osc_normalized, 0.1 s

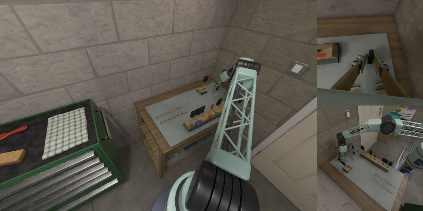R 732 -965 52, 40 -10 -91, -24 -97 0, 31. Base. Camera 52 171 860, 63 -34 -70, -48 -88 0

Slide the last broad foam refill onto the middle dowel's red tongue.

[0.000, -0.001, -0.002, 0.000, 0.000, 0.000, 1.00, 0.000, 0.000, 0.000]
